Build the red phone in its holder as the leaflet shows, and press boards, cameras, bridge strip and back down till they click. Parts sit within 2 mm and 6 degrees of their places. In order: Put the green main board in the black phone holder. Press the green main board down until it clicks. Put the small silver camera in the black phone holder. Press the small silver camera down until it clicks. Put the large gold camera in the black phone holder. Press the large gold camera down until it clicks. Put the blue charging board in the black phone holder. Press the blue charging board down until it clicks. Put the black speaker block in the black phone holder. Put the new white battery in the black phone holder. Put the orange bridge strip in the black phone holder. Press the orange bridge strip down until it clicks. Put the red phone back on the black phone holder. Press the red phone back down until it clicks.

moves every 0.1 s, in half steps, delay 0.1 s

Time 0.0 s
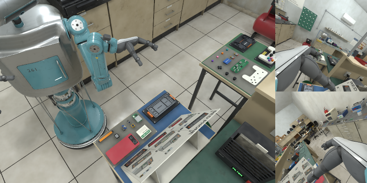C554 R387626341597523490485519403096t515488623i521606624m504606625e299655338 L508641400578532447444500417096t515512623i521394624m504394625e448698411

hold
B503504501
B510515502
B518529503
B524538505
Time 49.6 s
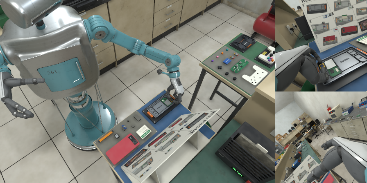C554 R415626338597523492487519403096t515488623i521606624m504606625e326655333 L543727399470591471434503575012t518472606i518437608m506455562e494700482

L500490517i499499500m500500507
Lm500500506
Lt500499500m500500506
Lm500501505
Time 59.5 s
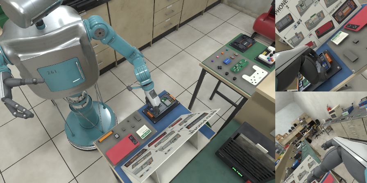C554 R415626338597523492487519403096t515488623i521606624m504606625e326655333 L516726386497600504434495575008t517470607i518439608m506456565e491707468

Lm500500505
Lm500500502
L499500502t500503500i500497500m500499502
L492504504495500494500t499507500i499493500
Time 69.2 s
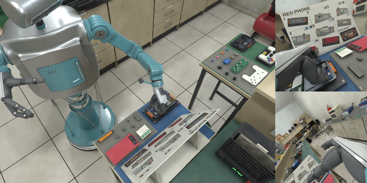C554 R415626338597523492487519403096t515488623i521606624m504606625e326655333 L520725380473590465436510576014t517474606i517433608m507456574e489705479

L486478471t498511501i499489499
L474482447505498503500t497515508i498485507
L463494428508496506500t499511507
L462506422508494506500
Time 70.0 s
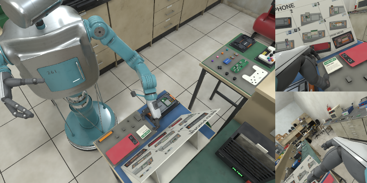C554 R415626338597523492487519403096t515488623i521606624m504606625e326655333 L509725359469590470433501575038t515490614i515417615m507456574e491708458

L497506493500500500500
hold
hold
L482506487500498500500
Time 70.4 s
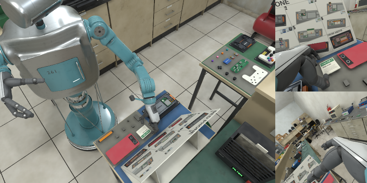C554 R415626338597523492487519403096t515488623i521606624m504606625e326655333 L508727357468590471433501575038t515489614i515417615m507456574e490708456

L467514474
L472516478
L488514489
L497512498
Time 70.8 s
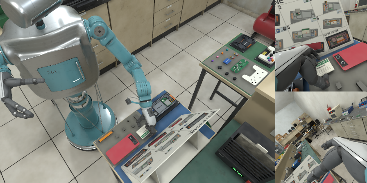C554 R415626337597523492487519403096t515488623i521606624m504606625e326655333 L503729353469590471433501574038t515489614i515417615m507456574e487710453

L500510500
hold
hold
hold
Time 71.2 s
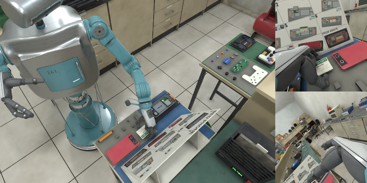C554 R415626338597523492487519403096t515488623i521606624m504606625e326655333 L503731352469590470433501574038t515489614i515417615m507456574e487710453

Lt501495493i501505492
hold
Lt501495494i501504494
Lt501496498i501504499
Lt501495499i501505500
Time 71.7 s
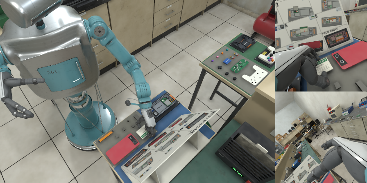C554 R415626338597523492487519403096t515488623i521606624m504606625e326655333 L503731352469590470433501574030t516484607i516422607m507456574e487710453

Lt500499500i500501500
Lt500497500i500503499m500500499
Lt499494499i500506498m500500497
L499494502t500494499
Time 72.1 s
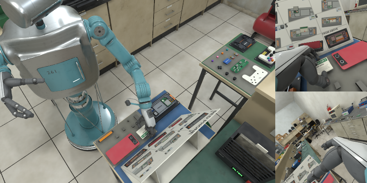C554 R415626338597523492487519403096t515488623i521606624m504606625e326655333 L503731352469590470433501574029t516483607i516422608m507456573e487710453

L500478503t500493498i501507498m500500497
L511468515m500500497
L524468536m500500497
L536476560500502500500m500500497
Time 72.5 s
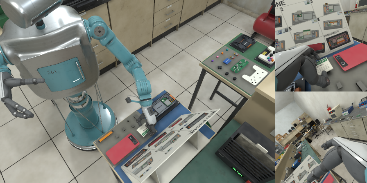C554 R415626337597523492487519403096t515488623i521606624m504606625e326655333 L504726355469590470433501574029t516483607i516422608m507456569e488710453

L549488576
L555498585500502500500m500500497
L556500588501502498500
L552502583501502498500m500500497
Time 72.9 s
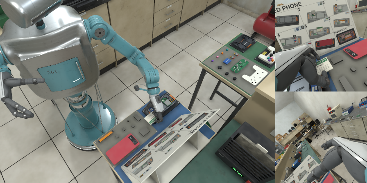C554 R415626338597523492487519403096t515488623i521606624m504606625e326655333 L515724371469590471434501575029t516483607i516422608m507456566e492706467

L547504572
L537506558
L528504544m500499499e493494527
L518504527
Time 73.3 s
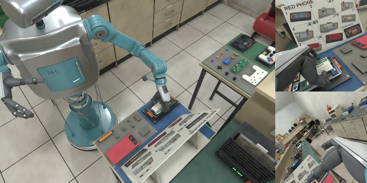C554 R415626338597523492487519403096t515488623i521606624m504606625e326655333 L524725386469591471434502575029t516483607i516422608m507456564e493701480

hold
L500502503
hold
L500500500
L500502500500502500500
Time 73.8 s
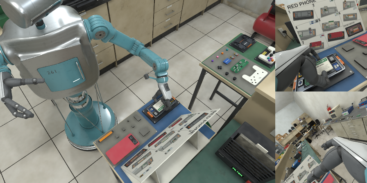C554 R415626338597523492487519403096t515488623i521606624m504606625e326655333 L525725388469591471434501575030t516483607i516422608m507455563e492701482

L499508502498504499500
L499512502497502498500
L500510500
L500506500
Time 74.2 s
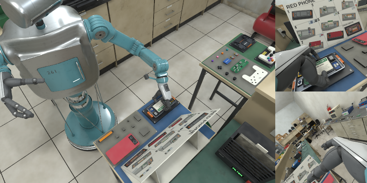C554 R415626338597523492487519403096t515488623i521606624m504606625e326655333 L525727388469590471435503576030t516483607i516422608m507455563e491702483

hold
hold
hold
Lt499497499i500504499
Lt500501500i500501500
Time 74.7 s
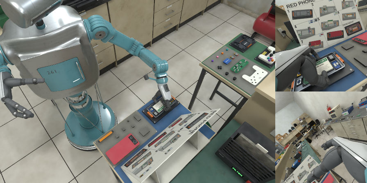C554 R415626338597523492487519403096t515488623i521606624m504606625e326655333 L525727388469590470435503576030t516483607i516422608m507455563e490702483

Li500499502
Lt500502500i500498503
Li500499501
hold
L500496500t500501501
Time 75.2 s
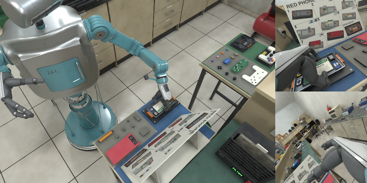C554 R415626338597523492487519403096t515488623i521606624m504606625e326655333 L525727388469590470435503576032t516484607i516420610m507455563e491702483

L500490500
L500486500
L500486500t500501501m500501504
L500490500t499501501m500500506
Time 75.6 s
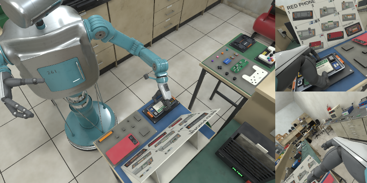C554 R415626338597523492487519403096t515488623i521606624m504606625e326655333 L525726388470591470435503576032t516485608i516421609m507455563e491701483

Lt499501500m500500506
Lm500500506
Lm500501505
hold
